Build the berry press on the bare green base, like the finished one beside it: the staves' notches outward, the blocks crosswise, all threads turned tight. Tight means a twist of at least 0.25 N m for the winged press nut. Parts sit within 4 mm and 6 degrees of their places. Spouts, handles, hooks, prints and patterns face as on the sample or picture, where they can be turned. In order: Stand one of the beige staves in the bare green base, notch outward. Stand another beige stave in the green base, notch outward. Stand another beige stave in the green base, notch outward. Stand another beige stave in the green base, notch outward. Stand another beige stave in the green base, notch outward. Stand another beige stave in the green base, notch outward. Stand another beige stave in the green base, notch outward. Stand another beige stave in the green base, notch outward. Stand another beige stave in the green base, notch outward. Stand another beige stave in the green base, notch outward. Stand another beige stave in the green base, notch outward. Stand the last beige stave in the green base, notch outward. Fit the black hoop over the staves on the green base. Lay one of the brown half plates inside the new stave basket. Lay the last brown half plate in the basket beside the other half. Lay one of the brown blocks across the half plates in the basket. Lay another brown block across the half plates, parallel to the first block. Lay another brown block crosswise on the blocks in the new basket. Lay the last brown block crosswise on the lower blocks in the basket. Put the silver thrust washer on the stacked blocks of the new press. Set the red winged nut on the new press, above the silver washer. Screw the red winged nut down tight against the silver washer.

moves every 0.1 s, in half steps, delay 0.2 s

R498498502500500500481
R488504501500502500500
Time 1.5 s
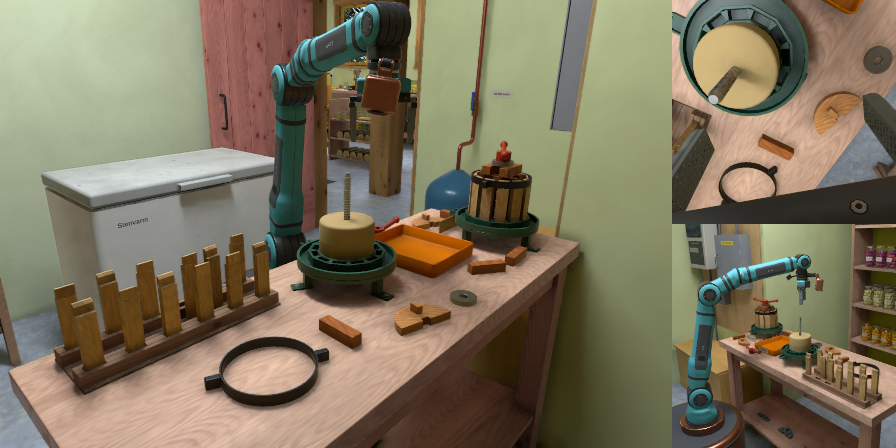C519 R526542504500600500600500494110

R473512498500506500474
R445526494500514500500
R417542488500520500481
R392556486500526500500
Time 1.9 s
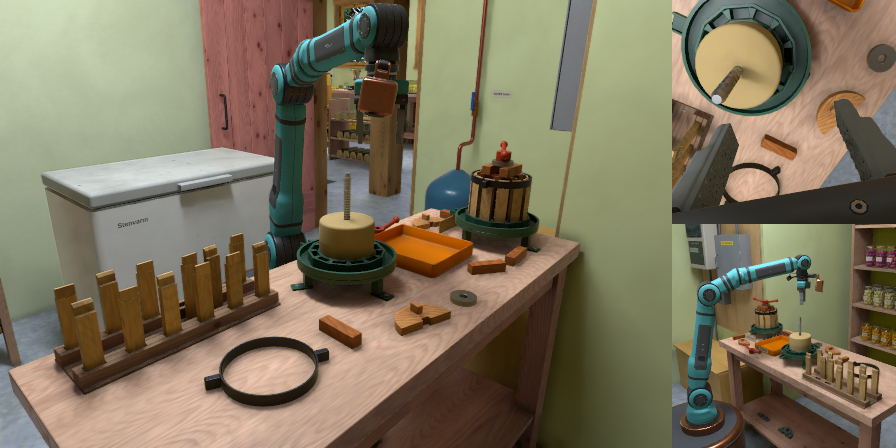C519 R522544503500600500600500492072

R377564481498530500481
R368568481498532500500
R366570479498534500500
R366572479500534500500
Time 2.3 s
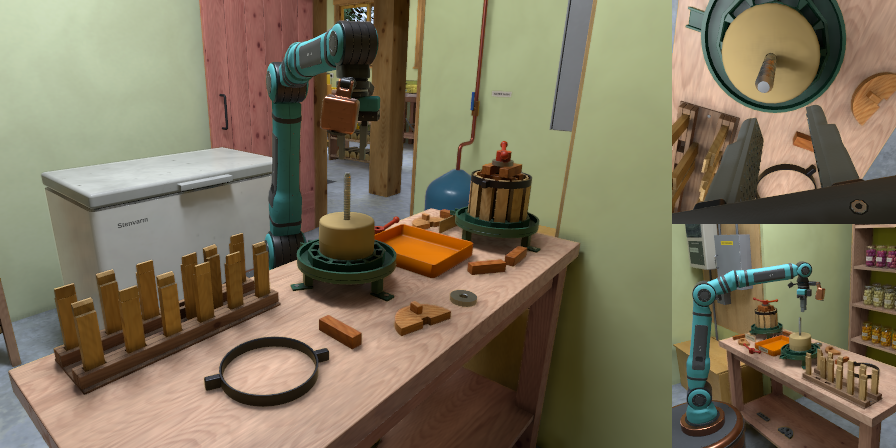C519 R505554500500600500597500476034

R366572479500534500500
R366572479500534500500
R366572479498532502500
R365572482498532502500
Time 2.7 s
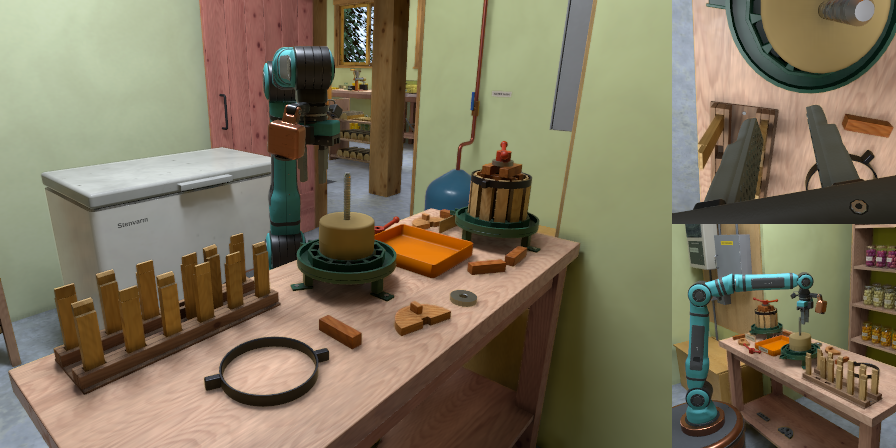C519 R483566496501600500591500458034

R366572481498532502500
R368570481500532502500
R377568481500532502500
R394556483500526502500
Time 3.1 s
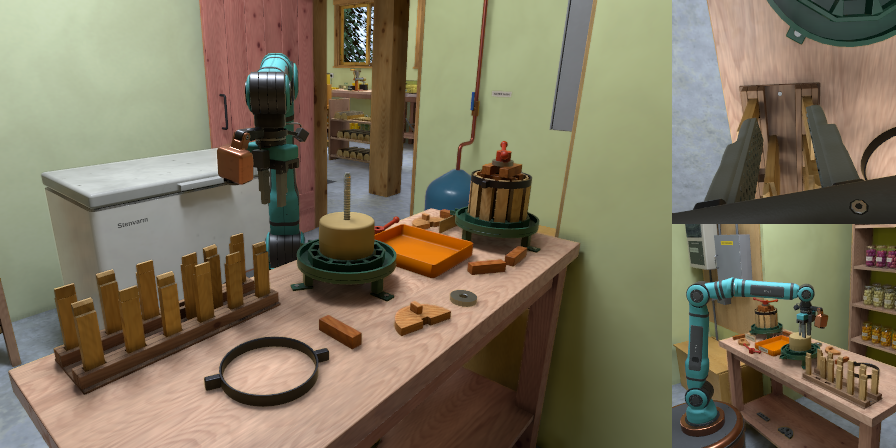C519 R462578493500600500582500443034

R419542488498520500500
R449524493498512500500
R475512498
R490504500
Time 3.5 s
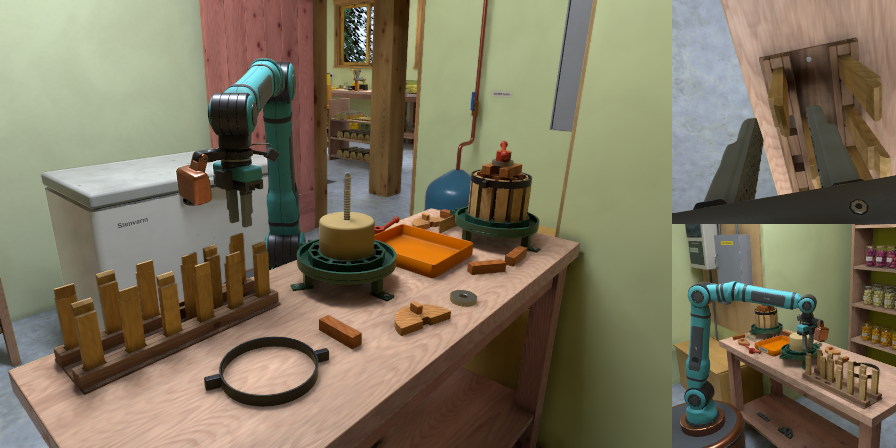C519 R448586490500600500574500433034

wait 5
R500496502
hold
R501496504
hold
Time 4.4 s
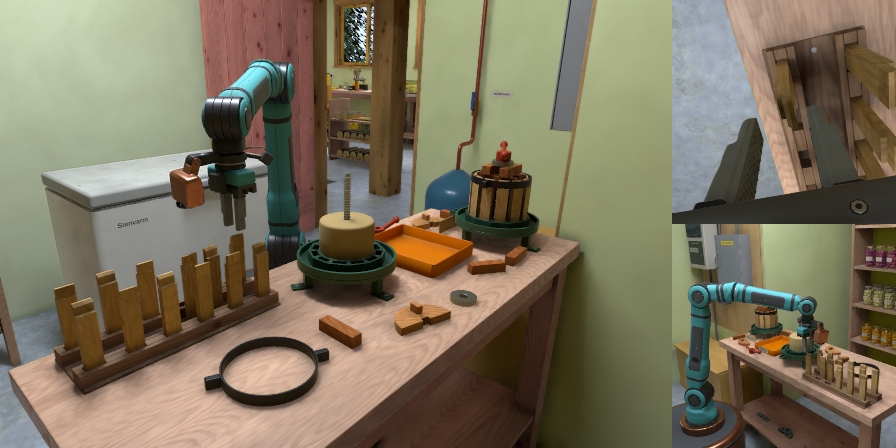C519 R446587490500600500573500432034

hold
R500496502
hold
R500506500
R500520500
R502542500
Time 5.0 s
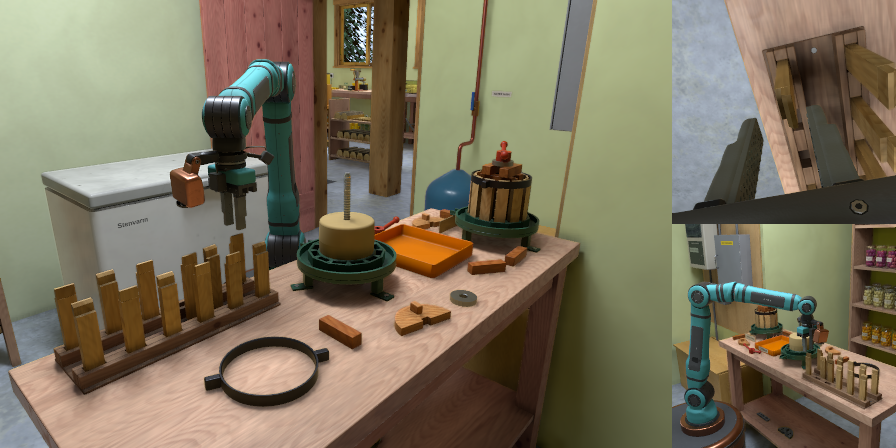C519 R446587490500600500573500432034

R502558500
R500560502
R500552502
R500532502
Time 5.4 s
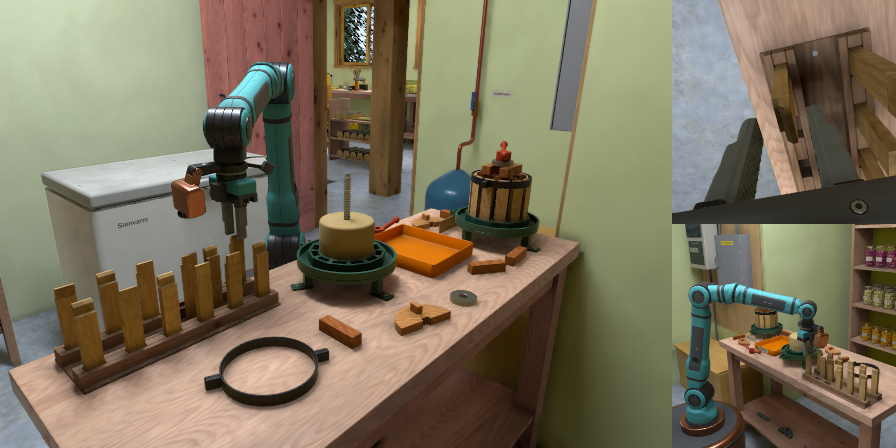C519 R446595490500600500573500432034

R500516502
hold
R500498502500500500466
R500498502
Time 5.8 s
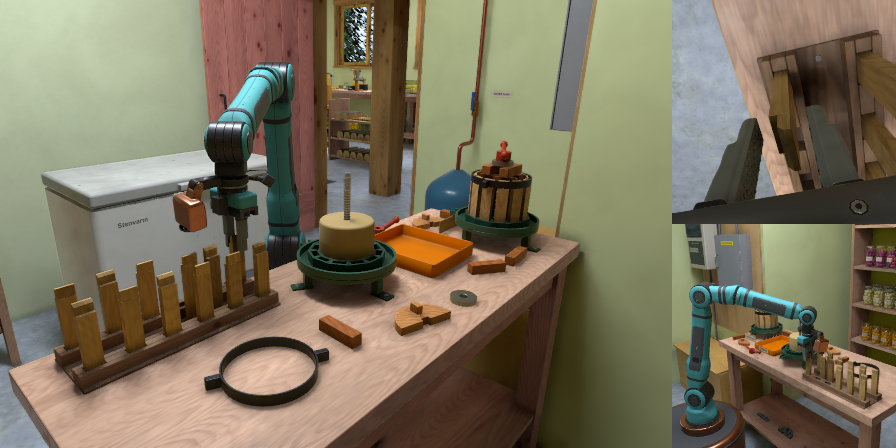C519 R446600490500600500573500432034

hold
hold
hold
R500488502
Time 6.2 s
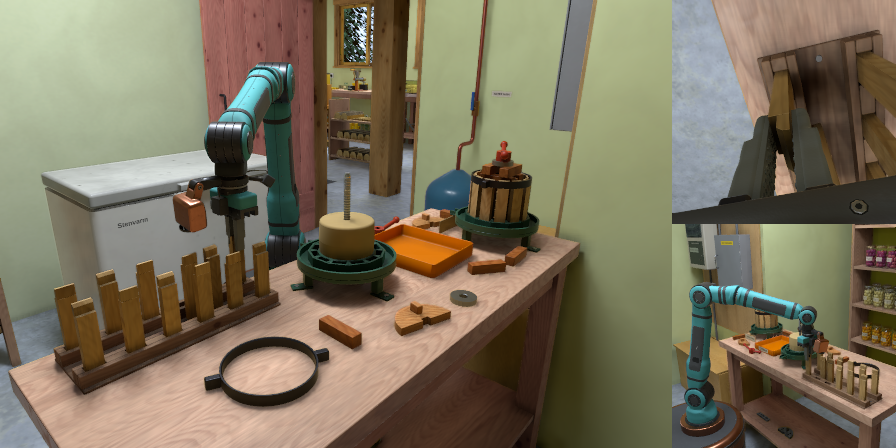C519 R446600490500600500573500432013

R500472502
R500450502
R501428504500502500500
R513420513500508500500
R529420526500518500500
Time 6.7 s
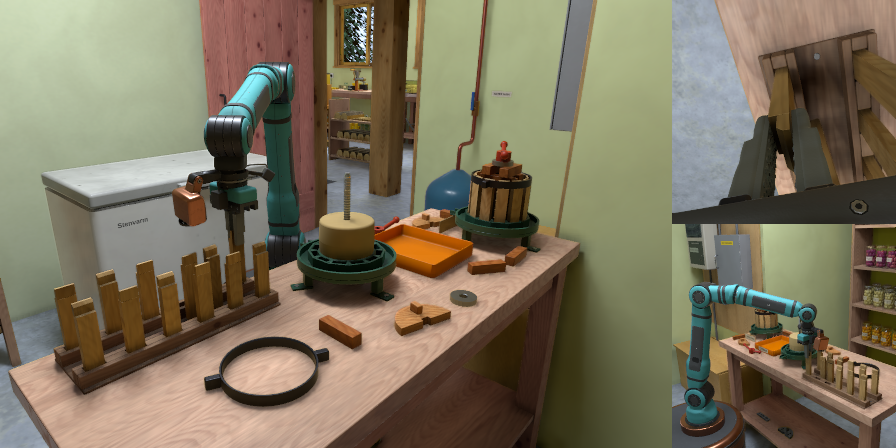C519 R446594490500600500573500432013

R551430546500530500500
R570438562500538500500
R585450575500544500500
R591460584500548500500
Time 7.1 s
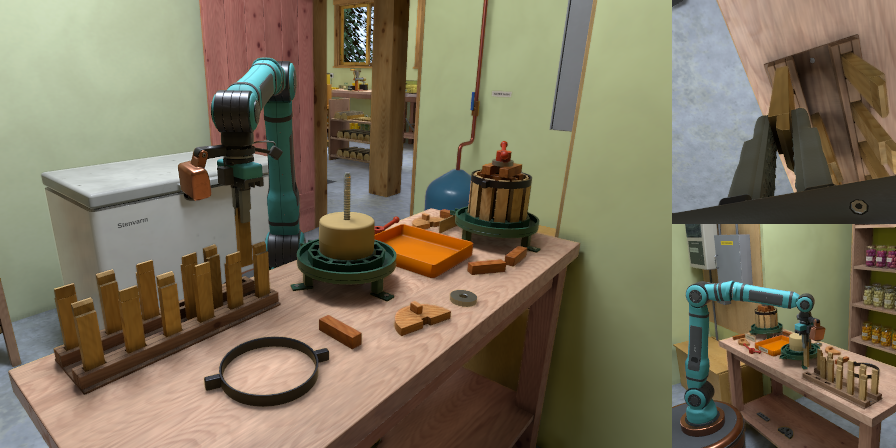C519 R453582496500600500563500422013

R594468587502548500500
R596476589502548500500
R598480586502548500500
R600484586502548500500
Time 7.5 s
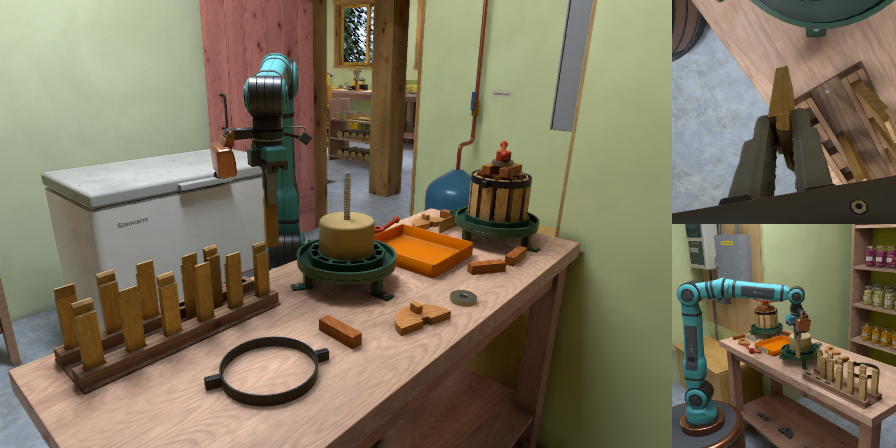C519 R468576509499600500540500409013

R601486584500550500500
R604488579502548500500
R610492567500548498500
R618494551502548498500
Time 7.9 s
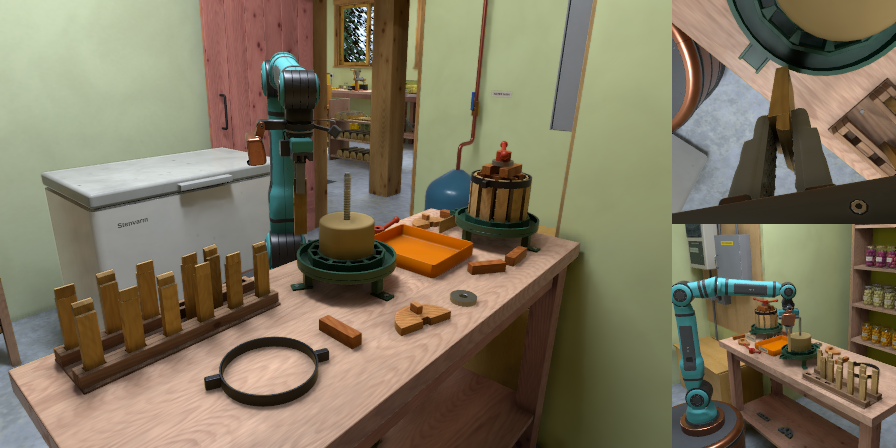C519 R484574522499600500514500401013

R617502529502548498500
R613510501502544500500
R593516483502534500500
R570516476500522500500
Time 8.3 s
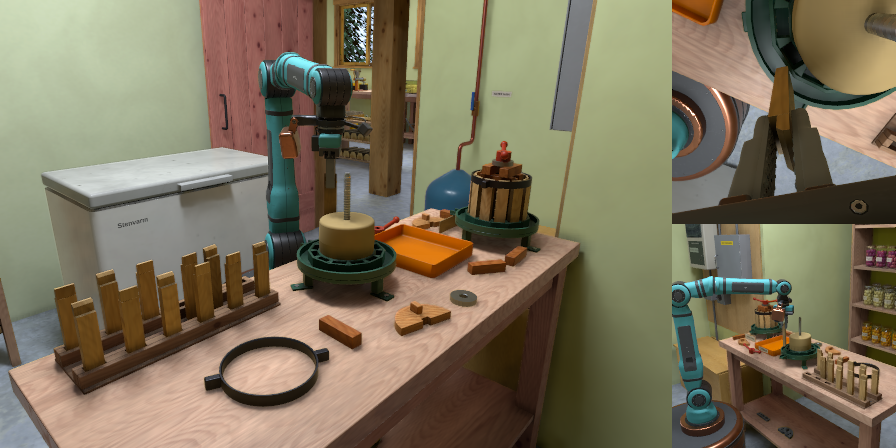C519 R502574528499600501487501401013

R543512482500512498500
R521506491
hold
hold
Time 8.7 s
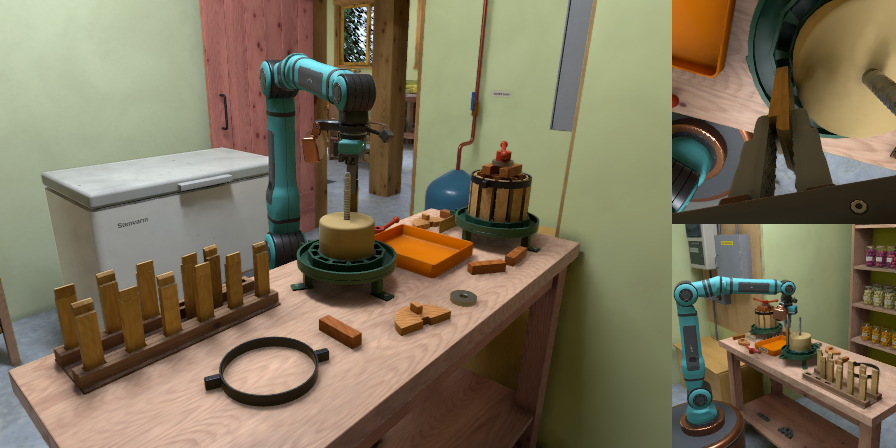C519 R512577525500600501478501403013

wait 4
R496498501
hold
hold
hold
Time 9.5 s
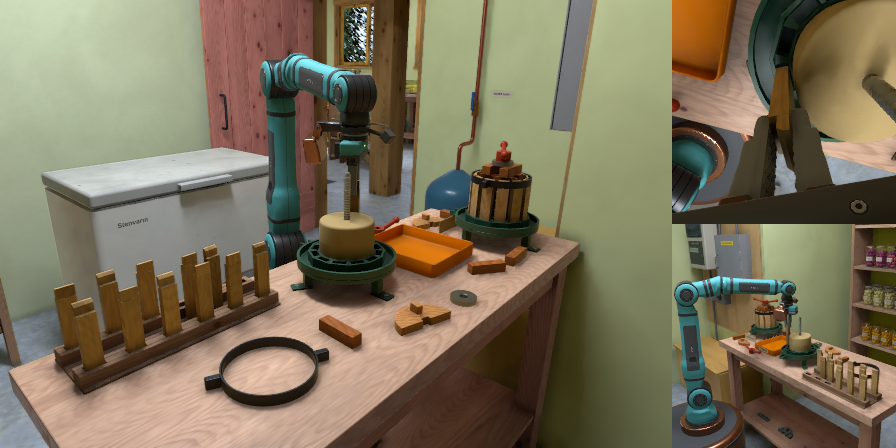C519 R512577524500600501477501403013

R498498502
R498506502
R500514502
R500524502
R500530502
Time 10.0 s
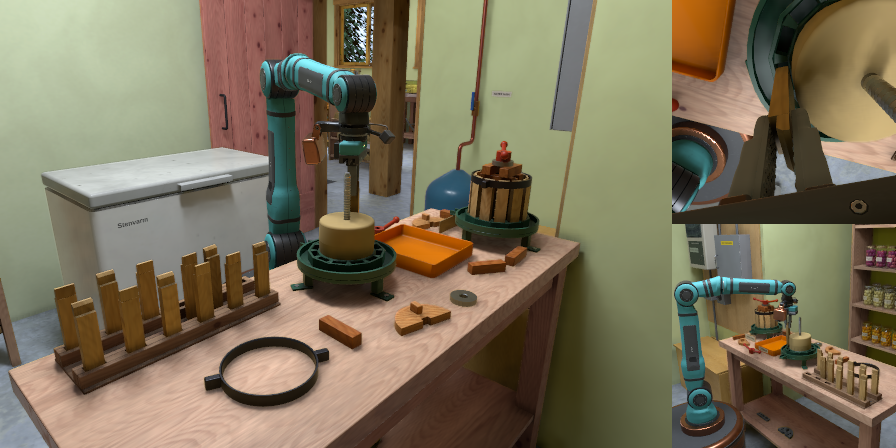C519 R511578524500600501477501403013

R498532502
R498532502
R498526502
R498520502
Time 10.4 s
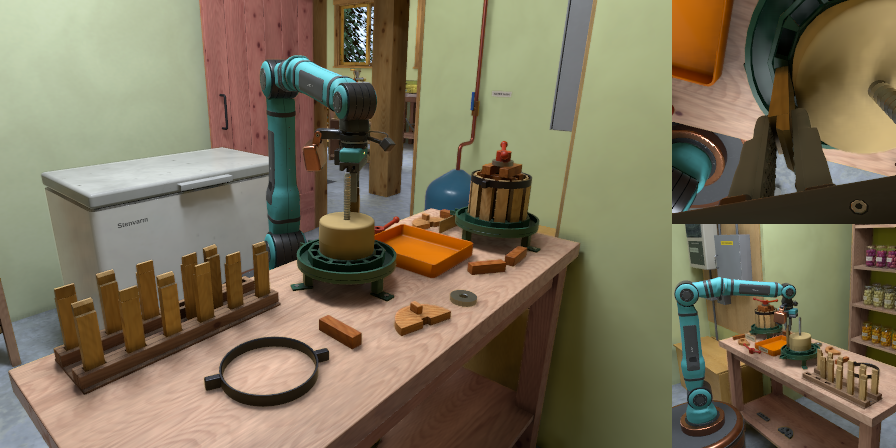C519 R512583524500600501477501403013

hold
hold
hold
R498500502500500500521
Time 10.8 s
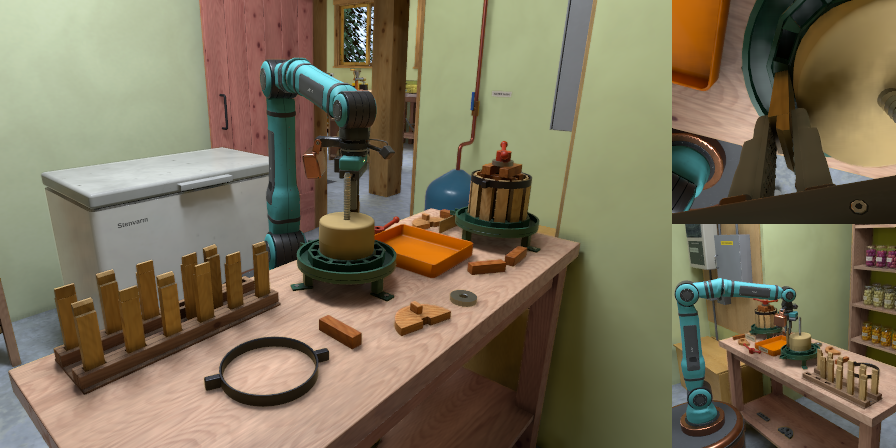C519 R512586524500600501477501403013

hold
hold
hold
hold
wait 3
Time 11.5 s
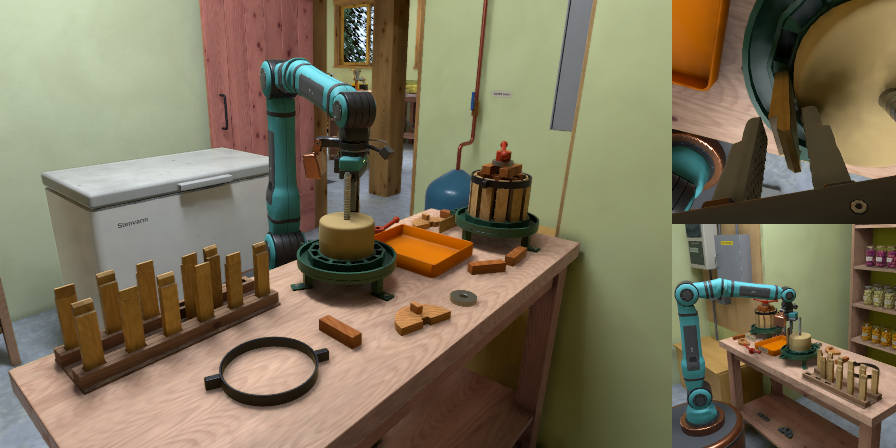C519 R512586524500600501477501403034

R498488500
R498474500
R498454500
R497436503
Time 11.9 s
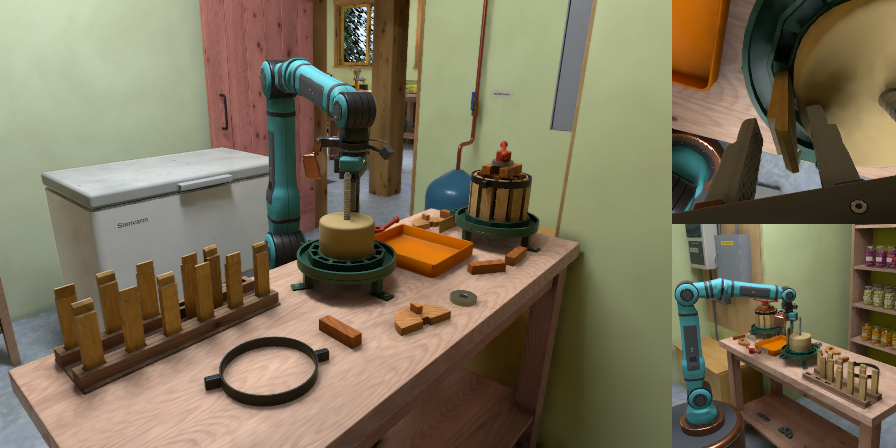C519 R512586524500600501477501403034

R485426499500494500500
R468430495500484500500
R445438482500474500500
R425452468500464500500
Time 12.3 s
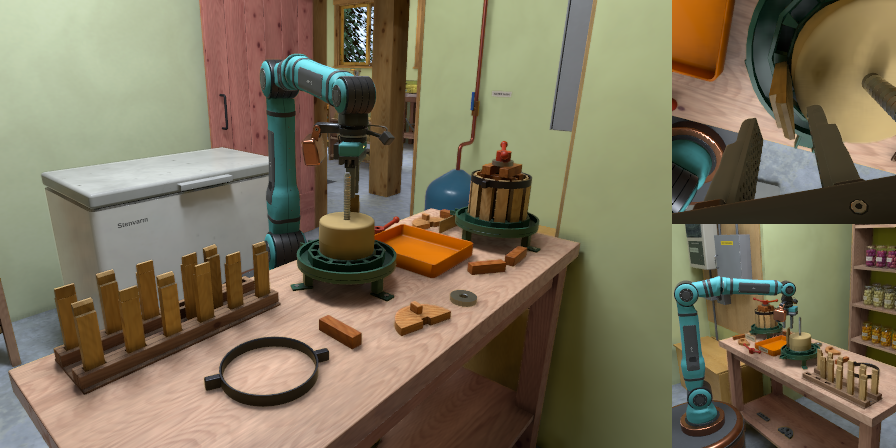C519 R510575524500600501480501402034

R411466451500456500500
R407484435500452500500
R409500424498450500500
R414514419498450500500
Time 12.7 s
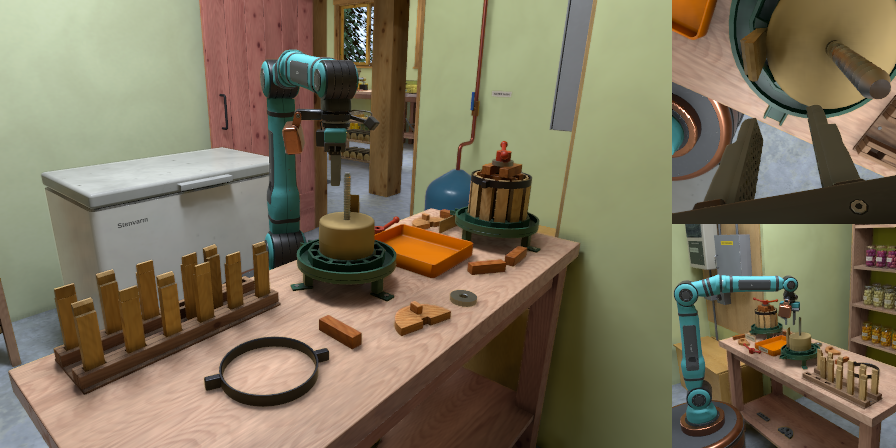C519 R499569518500600501499501400034

R419522416498450500500
R423530413498450500500
R427534412498450500500
R427538412498452500500
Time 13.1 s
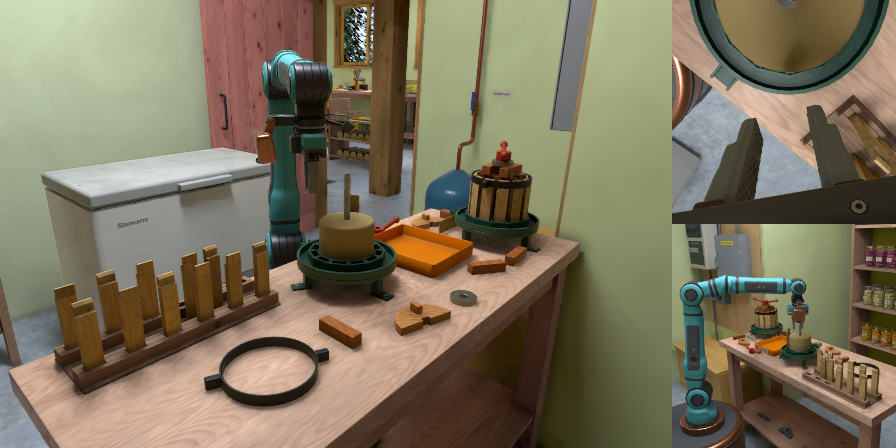C519 R484572503500600501530501405034

R429542412498452500500
R429542412498452500500
R432544417498452500500
R436542426498456500500
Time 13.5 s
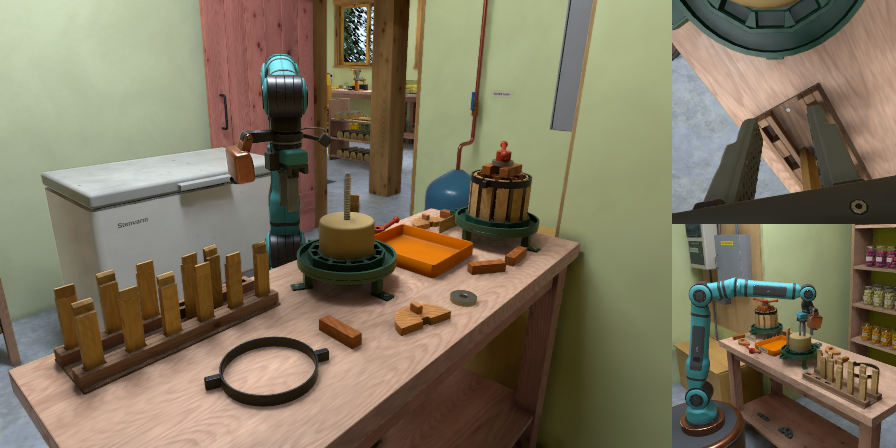C519 R474578491500600501552500414034

R445538439498464500500
R457532454498476500500
R472522469498486500500
R484512483
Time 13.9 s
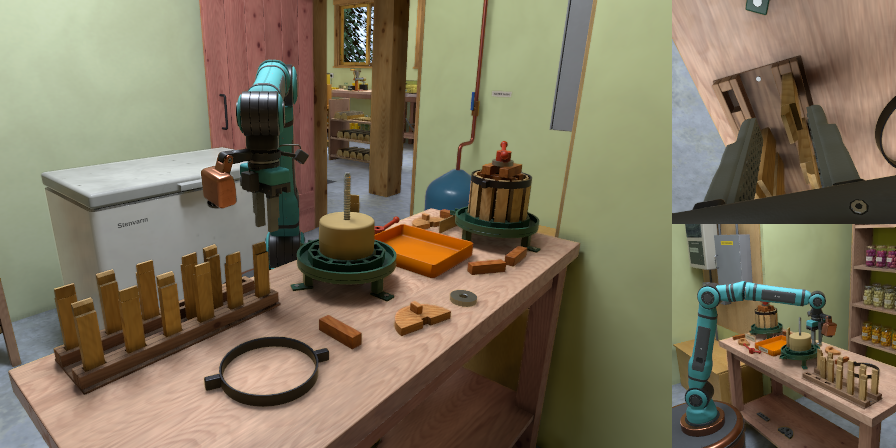C519 R463586478500600500572500430034

hold
hold
hold
hold
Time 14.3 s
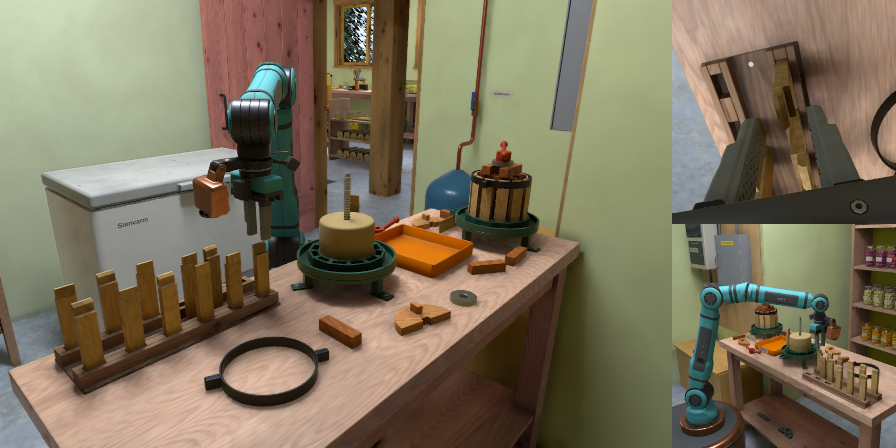C519 R461587475500600500573500432034

hold
hold
R502496502
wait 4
R501512504
R501528504
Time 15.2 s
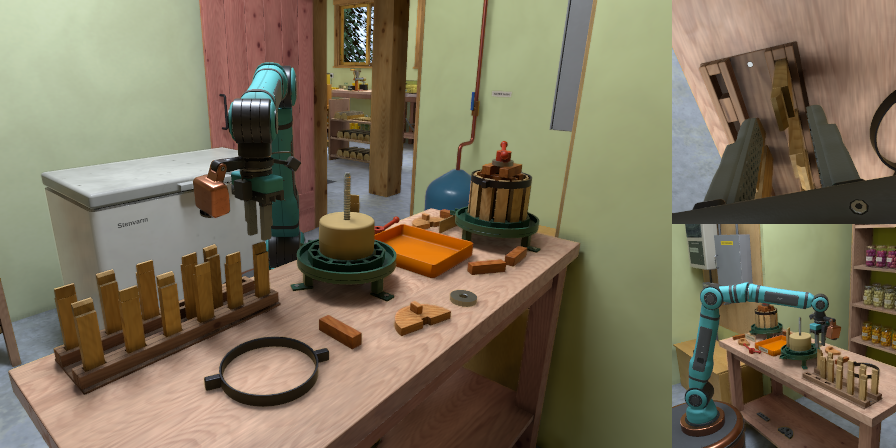C519 R462587475500600500573500432034

R500550502
R500560502
R498558502
R498544502
